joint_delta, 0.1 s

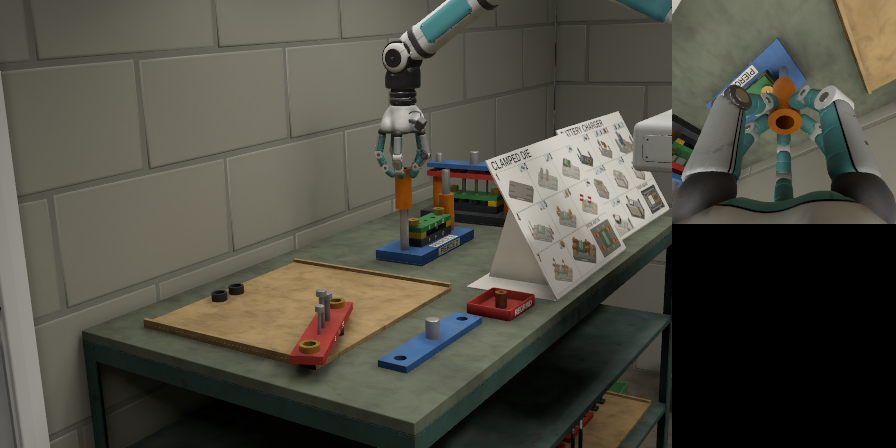R joints 1 54 68 0 56 -1, 738 -16 207, 2 0 -100, 100 0 2, 32, tips 0 -24 146, 22 -8 145, 14 19 146, -14 19 146, -21 -7 145. Torso joints 863. Base. Camera -247 1588 544, 58 -78 -23, -81 -58 -4

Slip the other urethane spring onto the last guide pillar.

R500523500500476500485t500512494i486504493m493485492r509486492l512504494 B500500500
